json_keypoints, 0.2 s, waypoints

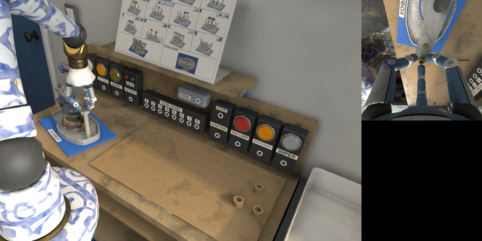R 430 249 165, 0 -1 -100, 88 -48 0, 20, tips 0 -18 147, 15 9 147, -16 8 147. Base. Camera -125 -476 685, 72 42 -55, 54 -84 7
{"arm": {"points": [430.0, 249.7, 284.8, 412.5, 258.6, 164.7, 447.6, 239.4, 164.8], "thumb": [0.0, -18.0, 146.6], "index": [15.1, 9.1, 146.5], "middle": [-16.2, 8.5, 146.9]}, "base": [0.0, 0.0, 0.000]}

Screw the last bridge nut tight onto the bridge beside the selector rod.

{"arm": {"points": [429.8, 249.8, 284.7, 410.0, 250.0, 164.7, 450.3, 248.4, 164.8], "thumb": [0.0, -18.4, 145.9], "index": [14.7, 9.7, 146.5], "middle": [-15.5, 9.3, 146.1]}}
